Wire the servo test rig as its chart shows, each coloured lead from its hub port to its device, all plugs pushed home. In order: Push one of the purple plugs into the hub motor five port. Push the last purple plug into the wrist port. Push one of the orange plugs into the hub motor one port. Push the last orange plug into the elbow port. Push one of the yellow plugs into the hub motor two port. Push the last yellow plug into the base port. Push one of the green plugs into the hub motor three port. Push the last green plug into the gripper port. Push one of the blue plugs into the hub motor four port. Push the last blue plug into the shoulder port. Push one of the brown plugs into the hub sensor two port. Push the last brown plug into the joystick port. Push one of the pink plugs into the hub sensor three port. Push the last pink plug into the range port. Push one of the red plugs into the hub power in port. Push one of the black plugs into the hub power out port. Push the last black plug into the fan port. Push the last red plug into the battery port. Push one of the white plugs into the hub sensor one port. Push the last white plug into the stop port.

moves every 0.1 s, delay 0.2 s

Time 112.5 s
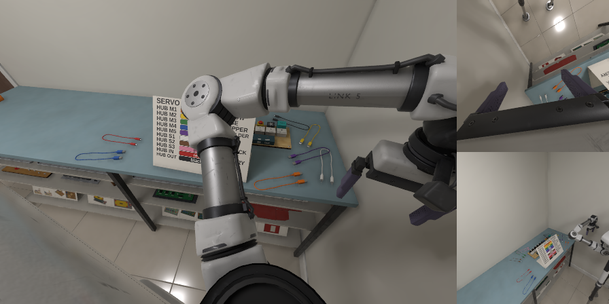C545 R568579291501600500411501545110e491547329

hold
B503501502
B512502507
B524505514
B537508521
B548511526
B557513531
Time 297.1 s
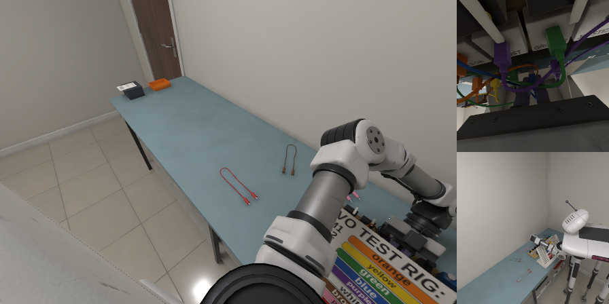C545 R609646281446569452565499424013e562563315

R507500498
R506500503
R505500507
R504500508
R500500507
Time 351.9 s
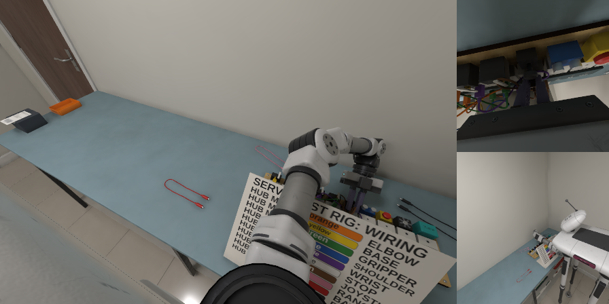C545 R609649323472569433592499461020e551576325

hold
hold
R501498502
R502494505
R503485508
R504477511
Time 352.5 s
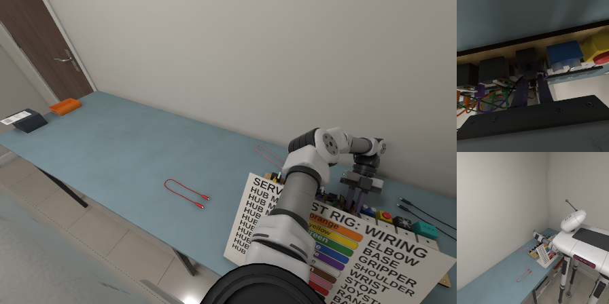C545 R609649323472569433592499461019e551576325

R505468512503501498500
R505463512508502496510
R501460510515505493500
R498463508521508490500
R492469508525513485500e457448507
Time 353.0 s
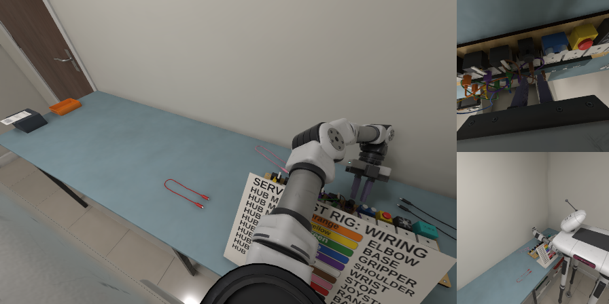C545 R611637329473572436591498460019e551569324

R487476512525517482500e446464511
R481484521522523480500e439485515
R477490528518528480500e440497513
R473495534514531480500
R470498537512533481500
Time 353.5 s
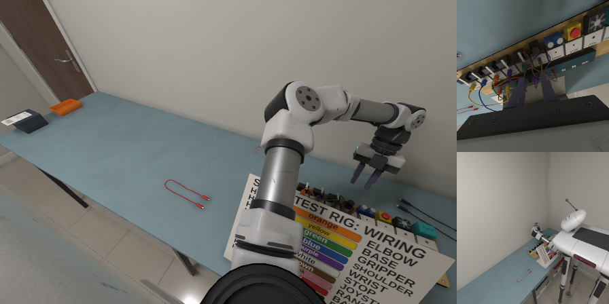C545 R607624335486596475578496437029e530550328

R468499538511534481500
R468501538510535481500
R468505537508534481500
R467510536506533481500
R465517535502532481500
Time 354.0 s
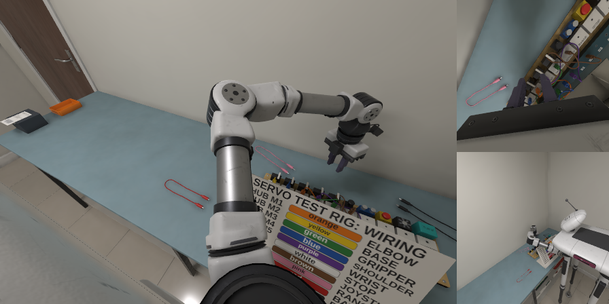C545 R592622353513599498529494405029e498552331

R463523535499532481500
R463528533496531482500
R465530530496529482500
R470535523495526484500
R476538517495522486500
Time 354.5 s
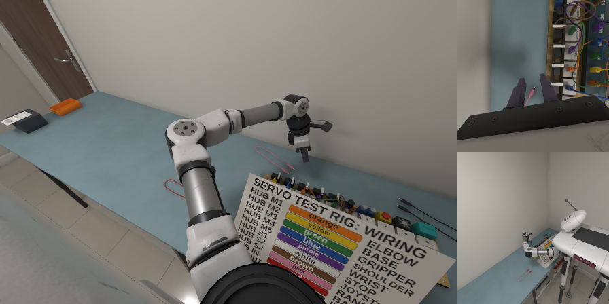C545 R575630371542590485473497404029e475576330

R486538509495516489500
R492534504496511491500
R497525501498506495500
R498516500499503497500
R500508500
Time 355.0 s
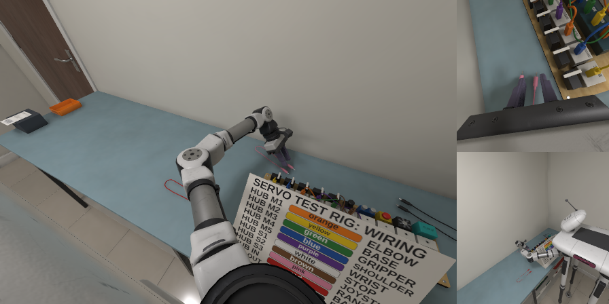C545 R564648378553576462442499418029e478596330

R500504500
hold
hold
R500500500
hold
hold
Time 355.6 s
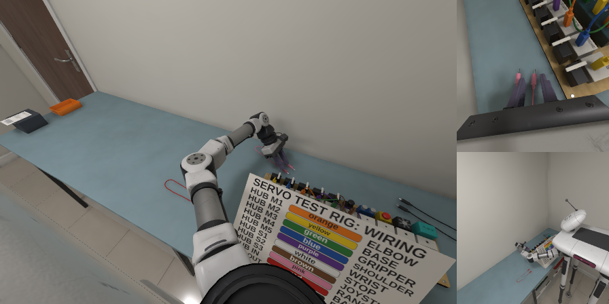C545 R564652379554574460440500420029e480600329

R501503499
R502506499
R503510498
R504511498
R503512498
R502511499500499501500
R501508500
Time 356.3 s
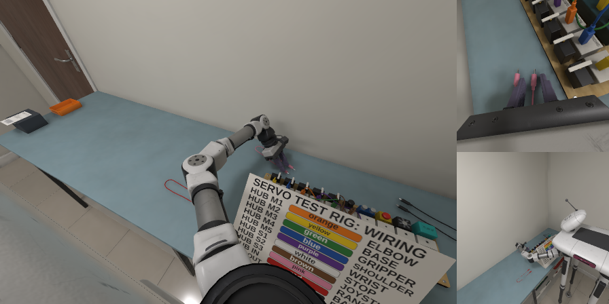C545 R565656378554574460440500420029e481601329

R500505500
R500502500
hold
R500500500500500500471
hold
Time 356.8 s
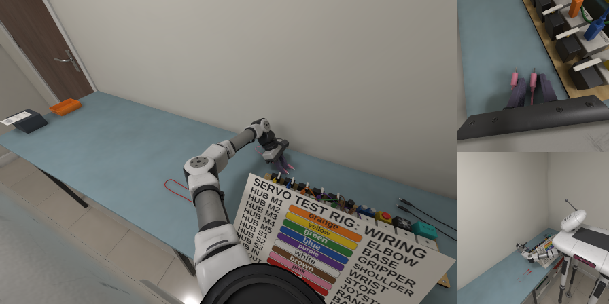C545 R565659378554574460441500419029e481603329

hold
hold
hold
hold
hold
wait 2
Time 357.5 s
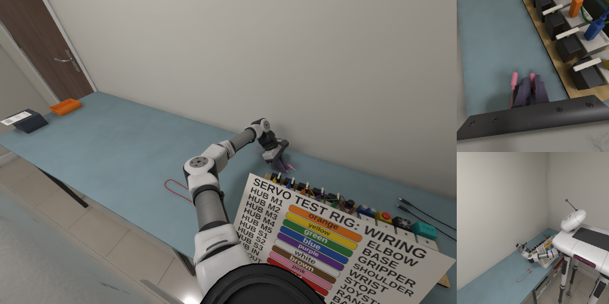C545 R565659378554574460441500419010e481603329

hold
R500498500
R500496500
R500491500501501501500
R501488500502502502500
R501482500504503504500
R502478500505504505500
R501472500507505507500
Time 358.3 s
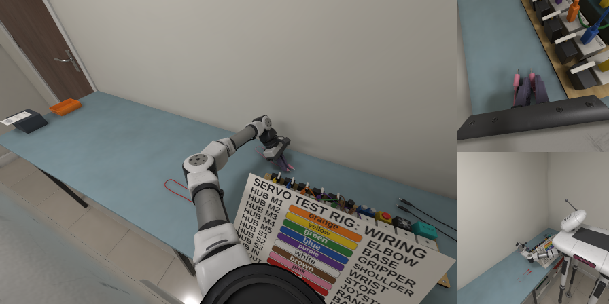C545 R566655378552576461439500420010e481601330

R502468500508506508500
R503462500510508509500
R504458500511509510500
R505452500514510512500
R505447500515511512500
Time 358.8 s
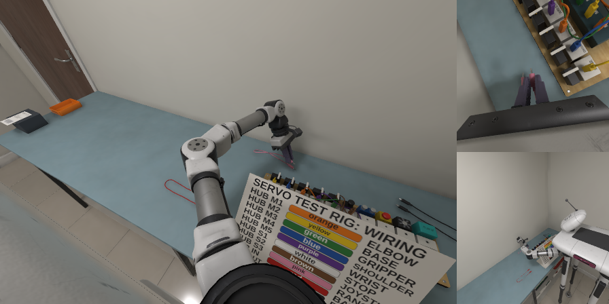C545 R567640378537587468431503427010e481588332

R507442500517513513500
R508440500518515513500
R510439499520516513500
R512440499520516512500
R517441499519516511500
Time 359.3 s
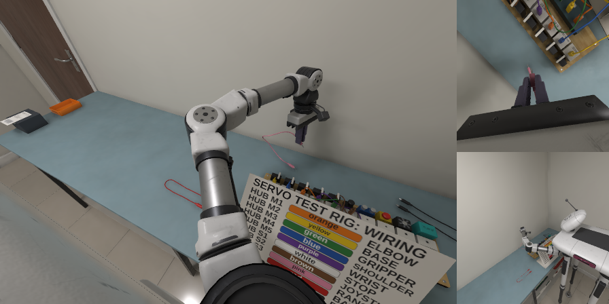C545 R570612377512599490416505445010e488565333

R522443499518516510500
R527447498518516508500e526469492
R530451496517516506500e526479494
R534456494515515505500e528483494
R538461493513513504500e533489496
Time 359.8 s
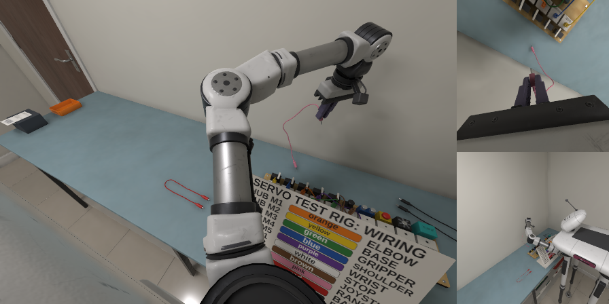C545 R580584377497598522404503472010e499544329

R543467491511511503500e536494497
R545474489509510503500e538495495
R544482489508507502500
R543490488507504502500
R541499488505500501500
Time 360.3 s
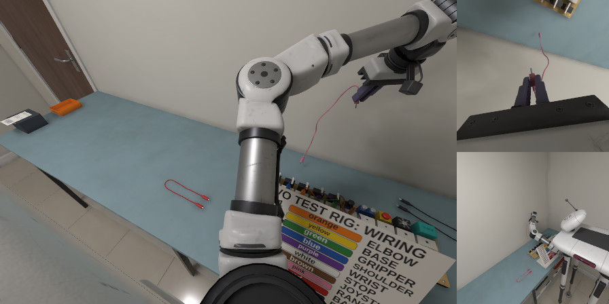C545 R600567372498591541400500493010e516539326

R539506488504498500500
R534513486503494500500
R529518483502490500500
R524523479500487499500
R519526476499484499500
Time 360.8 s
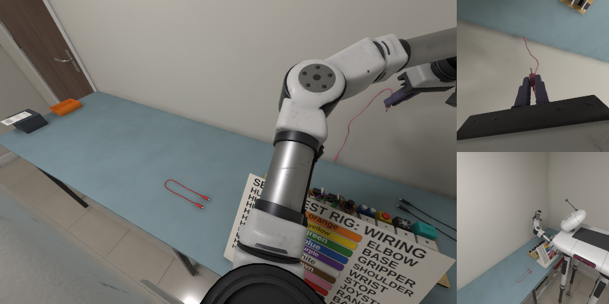C545 R619569365494588547401499489010e535538322

R513528474499481499500
R509531472499479499500
R505532471499478499500
R501532470499477499500e516512497
R499530469498477499500e513510497
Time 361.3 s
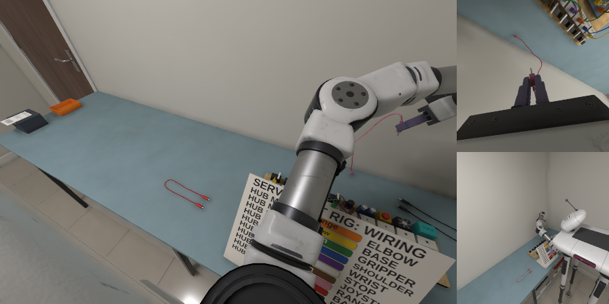C545 R627583353482589542409501459010e548544318

R498527470498478499500e511511498
R499523470498480499500
R499519472499482499500e508507498
R500516474499485499500e506499496
R500513476499487499500e505498496
